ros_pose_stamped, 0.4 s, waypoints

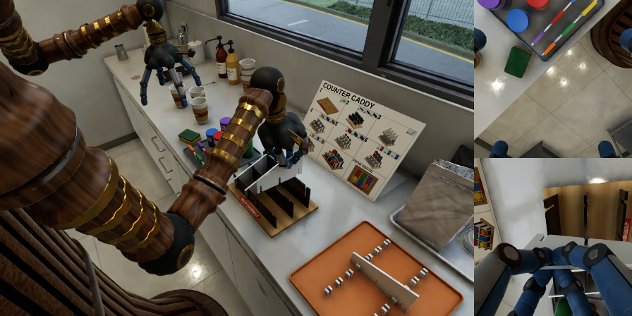R 609 -10 1074, 26 -3 -97, -61 77 -19, 5, tips 0 -12 178, 11 -1 177, -1 13 177, -12 2 178. L 443 465 1182, 0 0 -100, 0 -100 0, 195, tips 0 110 179, 110 0 179, 0 -110 179, -110 0 179. Base. Camera 174 -486 1641, 36 67 -65, 84 -54 -9
right_pose: {position: {x: 0.6093, y: -0.0102, z: 1.0739}, orientation: {x: -0.333, y: 0.934, z: -0.058, w: 0.116}}
right_gripper: {position: 0.0051}
right_thumb: {thumb_x: 0.0000, thumb_y: -0.0117, thumb_z: 0.1777}
right_index: {index_x: 0.0114, index_y: -0.0010, index_z: 0.1769}
right_middle: {middle_x: -0.0011, middle_y: 0.0130, middle_z: 0.1774}
right_ring: {ring_x: -0.0123, ring_y: 0.0018, ring_z: 0.1780}
left_pose: {position: {x: 0.4427, y: 0.4649, z: 1.1820}, orientation: {x: 1.000, y: 0.000, z: -0.001, w: 0.001}}
left_gripper: {position: 0.1954}
left_thumb: {thumb_x: 0.0000, thumb_y: 0.1097, thumb_z: 0.1788}
left_index: {index_x: 0.1098, index_y: 0.0000, index_z: 0.1788}
left_middle: {middle_x: 0.0000, middle_y: -0.1097, middle_z: 0.1789}
left_ring: {ring_x: -0.1098, ring_y: 0.0000, ring_z: 0.1788}
base: {forward: 0.0000, left: 0.0000, turn_left: 0.000}

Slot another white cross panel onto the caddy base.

right_pose: {position: {x: 0.6109, y: 0.0160, z: 1.0670}, orientation: {x: -0.378, y: 0.917, z: -0.048, w: 0.119}}
right_gripper: {position: 0.0000}
right_thumb: {thumb_x: -0.0010, thumb_y: 0.0044, thumb_z: 0.1676}
right_index: {index_x: -0.0087, index_y: 0.0040, index_z: 0.1638}
right_middle: {middle_x: 0.0028, middle_y: -0.0100, middle_z: 0.1625}
right_ring: {ring_x: 0.0128, ring_y: -0.0080, ring_z: 0.1610}
left_pose: {position: {x: 0.4424, y: 0.4646, z: 1.1821}, orientation: {x: 1.000, y: 0.000, z: 0.000, w: 0.001}}
base: {forward: 0.0001, left: 0.0001, turn_left: 0.000}
